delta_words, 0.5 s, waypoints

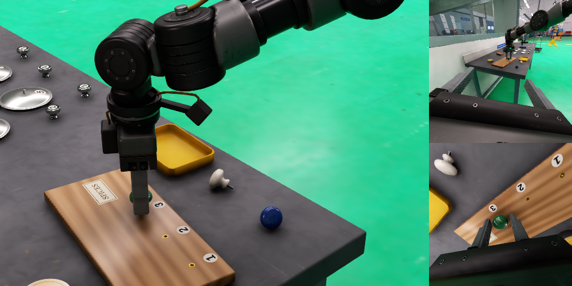R -104 544 822, 0 100 0, 13 0 -99, 41. L 450 380 499, -92 7 38, 39 26 88, 110. Camera 586, 0 49 87, 100 0 0

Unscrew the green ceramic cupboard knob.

R right 1 cw 71 L right 0
